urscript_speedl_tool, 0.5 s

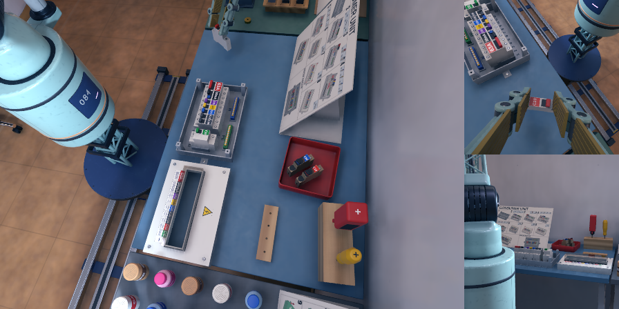R -107 646 770, -37 87 -32, -64 1 77, 44. Camera 794, -9 91 41, 100 10 0

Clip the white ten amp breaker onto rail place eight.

speedl(in_tool([0.154, -0.112, -0.006, 0.16, -0.03, -0.28]), a=5)
rq_move(204)
